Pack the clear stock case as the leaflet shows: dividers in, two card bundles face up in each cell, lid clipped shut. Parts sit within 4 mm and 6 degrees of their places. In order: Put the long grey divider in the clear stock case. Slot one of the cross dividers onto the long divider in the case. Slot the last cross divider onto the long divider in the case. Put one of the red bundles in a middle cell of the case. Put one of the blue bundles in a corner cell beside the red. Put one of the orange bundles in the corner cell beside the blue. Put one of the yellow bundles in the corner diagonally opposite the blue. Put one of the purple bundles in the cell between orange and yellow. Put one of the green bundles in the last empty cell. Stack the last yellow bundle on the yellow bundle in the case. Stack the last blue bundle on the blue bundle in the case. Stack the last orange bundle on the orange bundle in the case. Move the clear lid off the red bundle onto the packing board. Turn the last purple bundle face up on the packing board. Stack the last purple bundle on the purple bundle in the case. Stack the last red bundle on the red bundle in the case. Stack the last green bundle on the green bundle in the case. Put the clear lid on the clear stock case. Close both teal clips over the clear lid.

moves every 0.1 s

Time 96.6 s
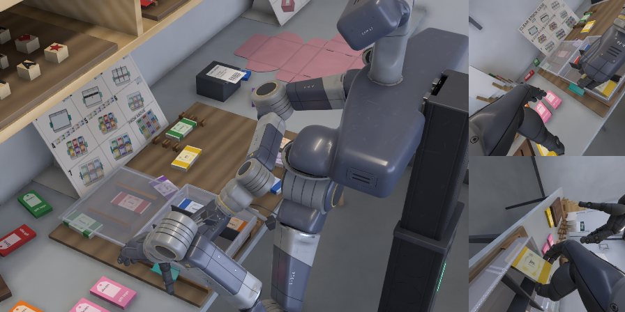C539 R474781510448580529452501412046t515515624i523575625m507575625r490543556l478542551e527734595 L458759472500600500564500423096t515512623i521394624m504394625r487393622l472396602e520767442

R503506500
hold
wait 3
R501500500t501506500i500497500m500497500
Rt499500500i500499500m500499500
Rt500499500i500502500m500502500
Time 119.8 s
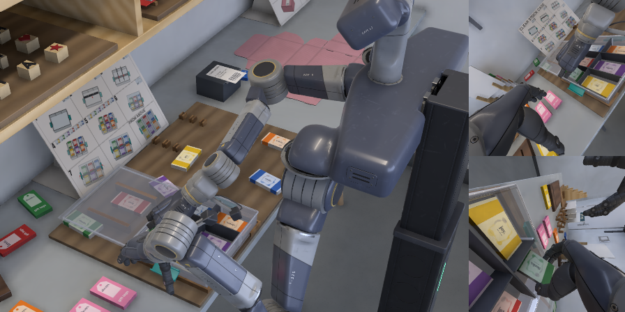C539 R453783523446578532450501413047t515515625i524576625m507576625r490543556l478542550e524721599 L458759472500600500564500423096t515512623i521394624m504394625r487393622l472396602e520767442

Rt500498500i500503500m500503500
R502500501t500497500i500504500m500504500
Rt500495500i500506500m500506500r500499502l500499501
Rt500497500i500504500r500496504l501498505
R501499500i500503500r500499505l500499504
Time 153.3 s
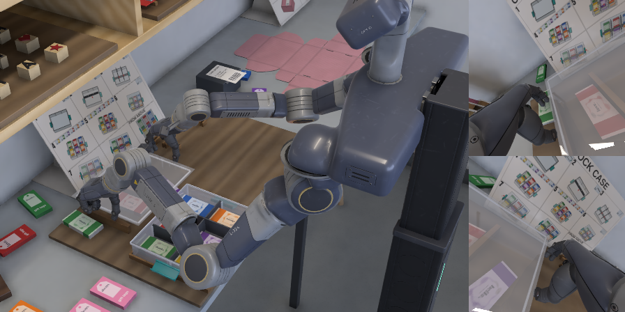C539 R452786610498600501419498559066t516506624i524587625m507587625r490540566l479539559e548750613 L418786550498600501592502460059t512488624i522414625m506416625r490460562l479461556e487759476

R520498535t505500501 L523499541t503503500m500498500r500499499l500499499
R519498535i501501501 L522498541m500498500
R519499536500500500500 L523498541t504503500i501500500r500500501l500500501
R520498536t505500500e520501513 L523498541r500500502l500501502
R520498536e520500513 L522499541
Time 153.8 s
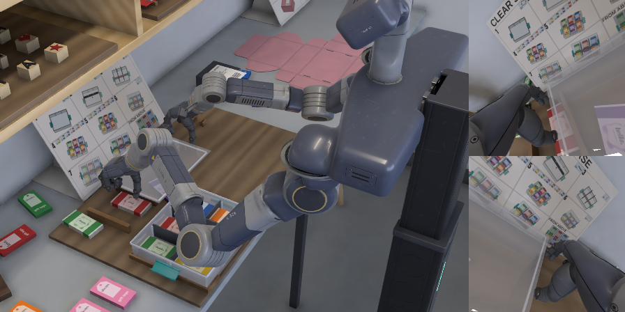C539 R463786631499600502419498559066t515506625i524588626m507587625r490540566l479539559e561753621 L428786571498600501592502460062t512490624i522414625m506414625r490459563l479461557e485757488

R519498536e519501510 L522498541r500500502
R519499535e517501508 L522498541m500499500l500500501
R520498535e517499508 L522498541t503502500
R520498535t504499500e516498508 L523498541
R519498535 L523498540r500500501
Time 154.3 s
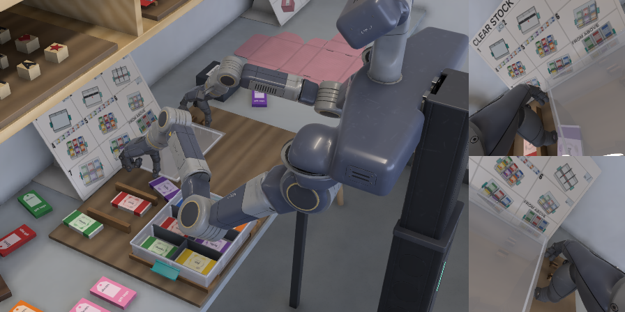C539 R474786651499600501419498559066t515506624i524588626m507587625r490540566l479539559e571753626 L439786592498600500592502460063t511491624i522414625m506413625r490459564l478461558e484751504

R519498535 L522497540l501500501
R518499535i501500499 L522498540
R518501533 L521500538
R516503530 L520503535
R511507520 L515506525
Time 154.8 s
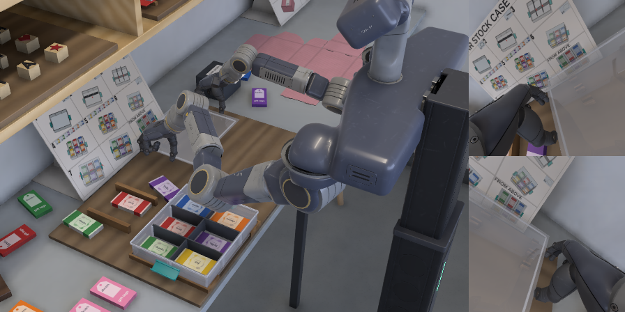C539 R484788671499600501419498559066t515506624i524587625m507587625r490540566l479539559e578752628 L449788611498600500592502460063t511491624i522414625m506413625r491459565l479461559e489745521

R505508509 L509508514
R501505501 L504504506
hold
hold
Ri500500501
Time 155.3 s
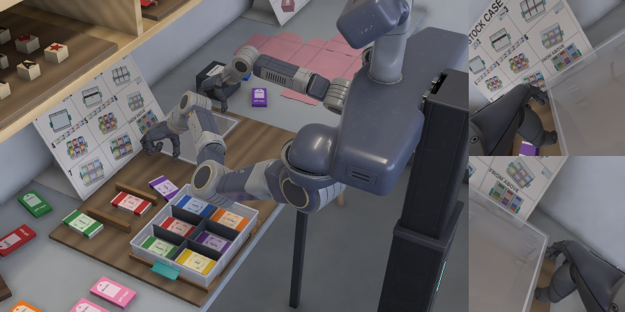C539 R484790673499600501419498559066t515506624i524587625m507587625r490540566l479539559e579752628 L450790613498600501592502460063t511491624i522414625m506413625r491459565l479461559e491744524

Rt504500500 L503498502
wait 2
R499498496
L503498500
R499502496500500501500e501499501 L504502500e499498500
R499506496500499502500t504500501 L504505500501500501500
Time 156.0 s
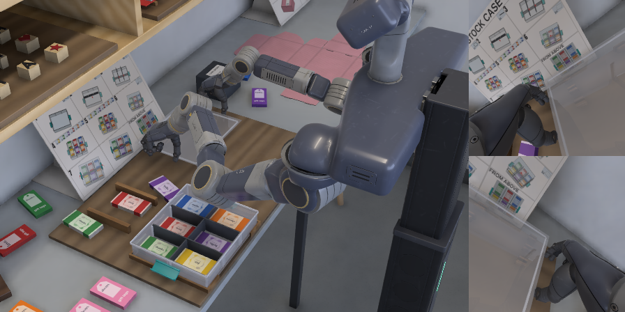C539 R485791673498600502419498559066t515506624i523587626m507587625r490540566l479539559e579752628 L450791613498600501592502460063t512491624i522414625m506413625r491459565l479461559e491744523

R499506496 L503505500
R499505496500500501500i501501500 L503505500501500501500
R499502496t503500500
R499500496t501504500i500499500m500497500r500500499
Rt501509500i500496500m500495500r500500497l500501498
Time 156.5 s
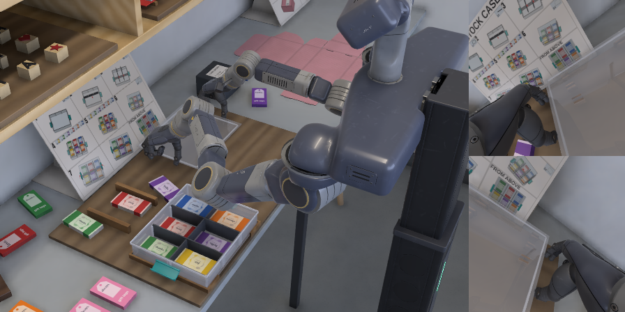C539 R485794673497600502419497559065t514507625i523587626m507587625r490540566l479539559e580753628 L450794613496600501592504461063t512491624i522414625m506413625r491459565l479461559e491745523

Rt501511500i500495500m500494500l501500497
R500499497l501500498 Li501499500
R502499500t502502500i501498500m499500500l501500500 L500498497t503502500
R504498504t502494500i501502500m500505500r500500502l500500502 L498497494t503503500i501498500m500498500r500500501l500500501
R505492506t501489500i501504500m500507501 L496493492t502504500i501497500
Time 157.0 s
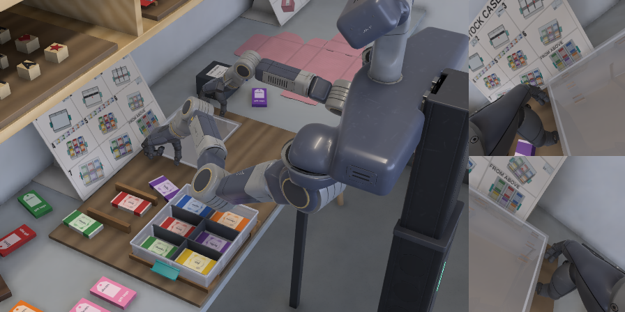C539 R485794674497600502419497559055t515514625i523585626m506583625r490540564l479539557e580753628 L450793612496600502592504461065t514493624i523413625m506413625r491459565l479461559e491745522

R505487506500500499500m500506500l500500502 L495489491500500499500
R504484503500501499500r500500501 L497485493500501498500
R503484501500501499500l500500501 L497485495
R502490500 L499490497
hold
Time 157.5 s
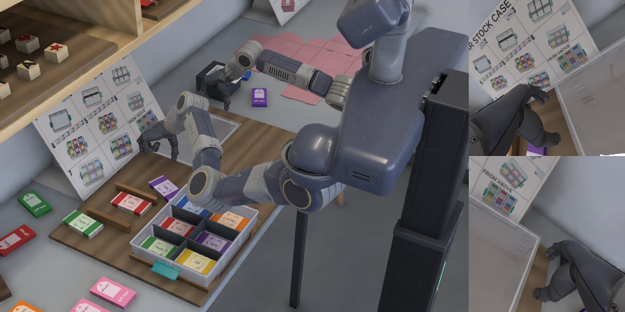C539 R487787676498600501420498559069t515505625i524589626m506589625r490540566l479539559e580751630 L448787609498600502591503460070t514495624i524411625m506411625r491459566l479461560e489745520

R500499499
hold
hold
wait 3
R500498497 L500499498
hold
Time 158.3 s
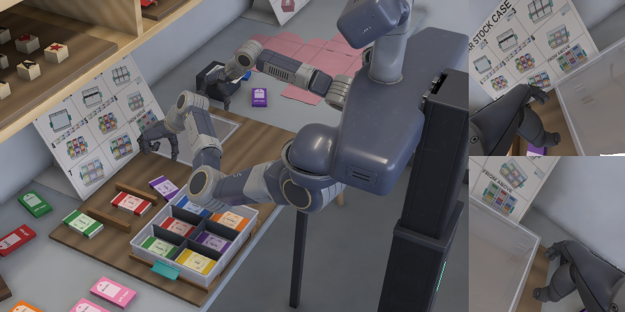C539 R487787676498600501420498559069t515505625i524589626m506589625r490540566l479539559e580751630 L448787609498600502592503460070t514495624i524411625m506411625r491459566l479461560e488745520

L500499497
hold
hold
R497499490500496500500t500502499i500498499m500497500 L501497488499501500500
R492499480500492500500t500501500i500499500m500498500 L502494474499502500500
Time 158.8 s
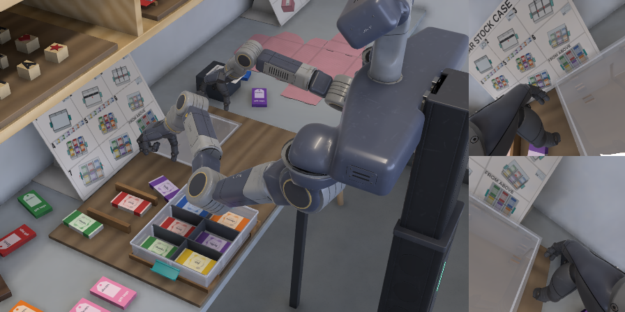C539 R486787674498600501418498558068t515506625i524588626m506589625r490540566l479539559e580751630 L448787607498600501591502459070t514495624i524411625m506411625r491459566l479461560e488746518

R487498469500488500500t500507500i500497500m500495500r500501498l500501498 L503492460500504500500
R485498461500484500500t500501500i500499500m500499500r500501500l500501500e495500499 L504490451500505499500e494521456
R484498458500482499500l500500501 L505489447500505499500e497519454
R483498459500482500500r500500501l500500501 L505489447500505499500
R483499459500482500500 L504489447499505500500
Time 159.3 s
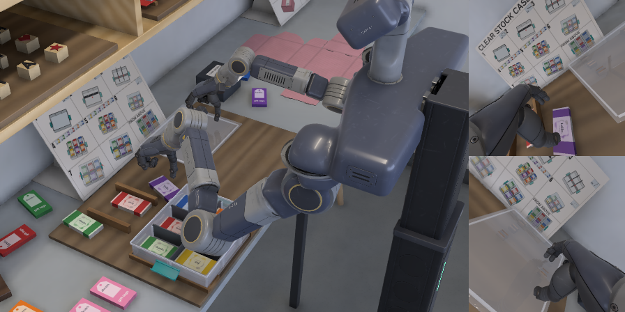C539 R477787655499600501405498531063t515508624i524586625m506586625r490541566l478539560e577752628 L450781582498600502588502452070t514495624i524411625m506411625r491459566l479461560e487757495

R483499459500482500500 L504489447499505500500
R483498459500483500500 L505489446499505499500
R483498459500483499500 L505489446499506499500e514512463
R483498459500482499500 L504489447499506499500
R483499459499482500500e482493498 L504489447499505499500
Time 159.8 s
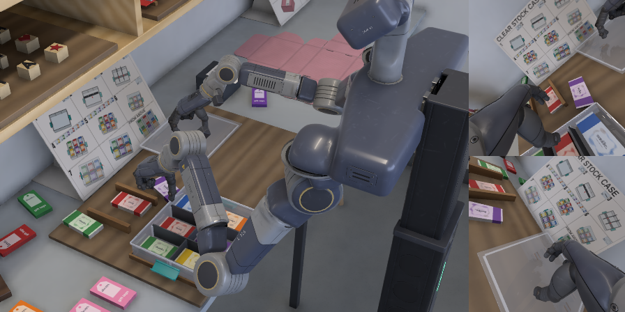C539 R468786632500600501400500498063t515508624i524586625m506586625r490541566l478540559e569751627 L452775553499600501582502443070t514495624i524411625m506411625r491459566l479461560e495766474

R484499459499483500500 L504489447499505500500
R484498460500483500500 L504489447499505500500
R483498459500482500500 L505490447499505499500
R483499459500482500500 L504489446499505499500
R483500460500483500500 L504489447499506499500e517503480
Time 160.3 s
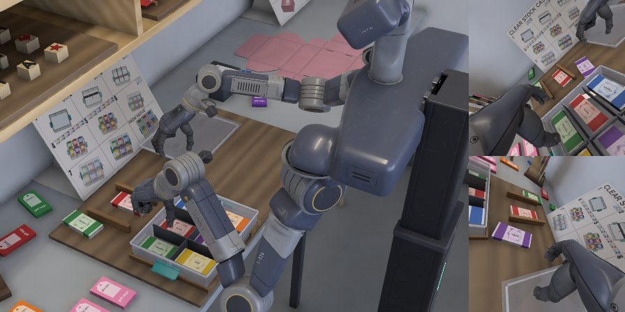C539 R458786610500600501407500465063t515508624i524586625m506586625r490541566l478540559e557747623 L454769524499600501577501436070t514495624i524411625m506411625r491459566l479461560e509771461

R484500460499483500500 L504489447500506499500e516500480
R484502460499483500500 L504489447500505499500e514499482
R485505463500484500500 L505489447499505499500e511498484
R490509472500488500500 L505489447499505500500e508496483
R494511483500493501500 L504489447499505500500
